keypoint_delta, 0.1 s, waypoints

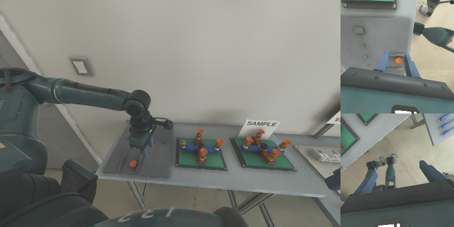R 380 246 70, 0 100 0, 91 0 -42, 110. L -87 377 266, 1 100 0, -28 0 -96, 39. Base. Camera 504, 0 61 80, 100 0 0

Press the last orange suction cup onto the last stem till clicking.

R499500500501500500501500500 L440535497501500498494500500 B500500500
